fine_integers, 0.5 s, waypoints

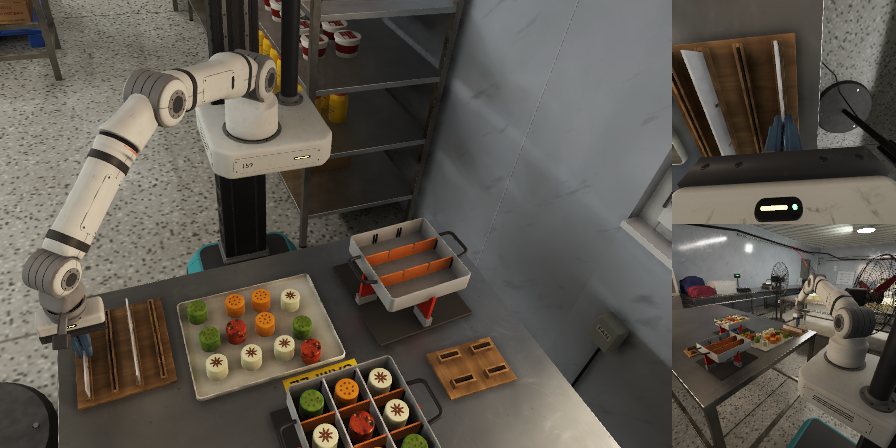R 600 -476 34, 1 0 -100, 3 -100 1, 3. Base. Camera 1299 -291 933, -67 32 -67, 36 93 8
59985,-47587,3445,31363,402,108,258,0,0,0

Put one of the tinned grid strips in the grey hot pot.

59968,-46447,8714,31386,414,48,0,43,0,0
